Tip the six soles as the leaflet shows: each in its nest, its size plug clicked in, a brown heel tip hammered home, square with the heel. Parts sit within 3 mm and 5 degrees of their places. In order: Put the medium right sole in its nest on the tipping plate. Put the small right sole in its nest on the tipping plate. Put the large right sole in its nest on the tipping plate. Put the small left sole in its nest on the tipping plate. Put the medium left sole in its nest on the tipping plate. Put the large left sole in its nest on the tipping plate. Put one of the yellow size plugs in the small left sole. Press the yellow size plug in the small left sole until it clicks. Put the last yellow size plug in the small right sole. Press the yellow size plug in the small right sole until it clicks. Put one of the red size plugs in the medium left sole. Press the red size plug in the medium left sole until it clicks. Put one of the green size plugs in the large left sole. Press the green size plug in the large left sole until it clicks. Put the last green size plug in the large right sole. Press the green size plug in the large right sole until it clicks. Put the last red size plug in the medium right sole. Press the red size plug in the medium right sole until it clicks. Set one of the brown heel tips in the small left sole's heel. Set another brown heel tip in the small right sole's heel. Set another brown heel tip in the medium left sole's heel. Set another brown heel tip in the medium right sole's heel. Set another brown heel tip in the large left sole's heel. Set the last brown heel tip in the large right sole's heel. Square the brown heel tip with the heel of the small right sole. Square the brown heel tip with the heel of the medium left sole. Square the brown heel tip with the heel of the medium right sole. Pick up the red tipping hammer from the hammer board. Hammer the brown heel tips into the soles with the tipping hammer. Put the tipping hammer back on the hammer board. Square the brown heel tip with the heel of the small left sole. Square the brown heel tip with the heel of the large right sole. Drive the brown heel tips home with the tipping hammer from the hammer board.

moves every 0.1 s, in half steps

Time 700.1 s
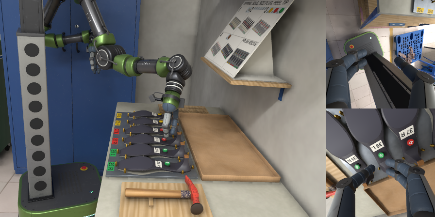C519 R514594483500600499531501595022t500480645i512519647m488519646e451544552 L412580648514590459492460409058t500539646i512463647m488463647e320546675

B476457455
B475455453
B478459457
B484469468
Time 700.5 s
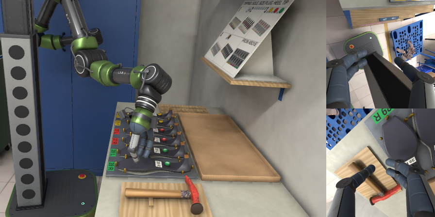C519 R492597442500600501543499590022t500480645i512519647m488519646e438544521 L413580618508591459480461410058t500539646i512463647m488463647e325546661

B491485483
B499492491
B507485485
B512470473
